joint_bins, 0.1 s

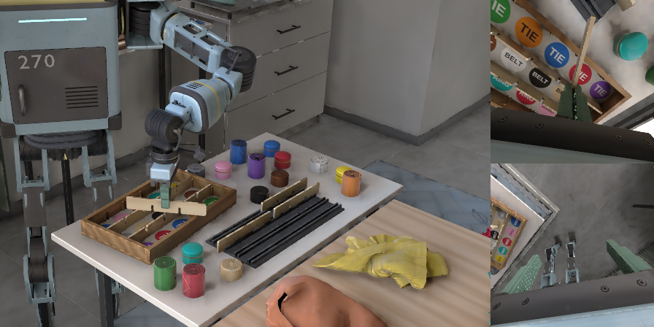R joints 100 42 -62 115 -80 115 -105, 385 -197 371, 0 0 -100, 0 -100 0, 110. L joints 83 43 -87 95 75 -82 -59, 476 233 97, 0 0 -100, 93 -37 0, 4. Torso joints 500. Base. Camera 2035 0 1025, -86 24 -46, 25 97 3

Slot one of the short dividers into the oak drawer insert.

128 128 128 128 128 128 128 255 129 123 127 128 128 127 118 1 128 128 128 128
